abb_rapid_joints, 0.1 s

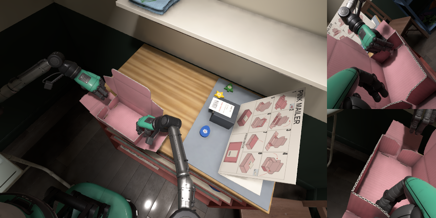R joints 98 61 -96 90 126 -64 -50, 506 -215 888, -18 8 -98, 32 95 2, 0, tips 16 39 124, 23 52 125, 8 51 125, -10 43 56, -20 38 63. L joints 84 29 -60 75 102 -76 -62, 586 38 972, 18 -13 -97, 14 98 -11, 34, tips 15 -22 124, 24 -71 125, 6 -72 125, -10 -40 66, -22 -39 59. Torso joints 207. Base. Camera 250 -365 1640, 49 12 -87, 33 -94 6
T_ROB_R: MoveAbsJ [98.2,61.5,-95.6,90.0,125.5,-64.3,-49.9], vmax, fine, tool0;
T_ROB_R: g_MoveTo 0.0;
T_ROB_R: Set_thumb [15.9,38.9,123.5];
T_ROB_R: Set_index [23.3,51.6,124.6];
T_ROB_R: Set_middle [8.0,51.5,125.1];
T_ROB_R: Set_ring [-10.1,42.6,56.0];
T_ROB_R: Set_little [-20.5,38.1,63.3];
T_ROB_L: MoveAbsJ [84.2,29.4,-59.8,75.2,101.8,-75.6,-61.6], vmax, fine, tool0;
T_ROB_L: g_MoveTo 34.1;
T_ROB_L: Set_thumb [14.7,-22.2,124.3];
T_ROB_L: Set_index [24.1,-71.0,125.2];
T_ROB_L: Set_middle [6.5,-71.6,125.1];
T_ROB_L: Set_ring [-9.8,-40.0,66.0];
T_ROB_L: Set_little [-21.6,-39.5,59.2];
Set_torso [206.8];
Set_base [0.0,0.0,0.0];

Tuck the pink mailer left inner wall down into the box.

T_ROB_R: MoveAbsJ [97.8,61.1,-95.8,89.3,125.7,-64.6,-50.1], vmax, fine, tool0;
T_ROB_R: g_MoveTo 0.6;
T_ROB_R: Set_thumb [17.4,58.6,115.2];
T_ROB_R: Set_index [21.2,42.8,120.9];
T_ROB_R: Set_middle [5.3,41.3,119.6];
T_ROB_R: Set_ring [-10.6,42.0,56.6];
T_ROB_R: Set_little [-21.5,38.5,64.4];
T_ROB_L: MoveAbsJ [87.0,26.5,-55.0,57.3,112.3,-90.3,-70.7], vmax, fine, tool0;
T_ROB_L: g_MoveTo 34.0;
T_ROB_L: Set_thumb [14.5,-22.3,124.3];
T_ROB_L: Set_index [24.1,-71.1,125.3];
T_ROB_L: Set_middle [6.4,-71.1,125.1];
T_ROB_L: Set_ring [-9.8,-40.0,66.2];
T_ROB_L: Set_little [-21.5,-38.8,59.5];
Set_base [0.1,0.0,0.0];
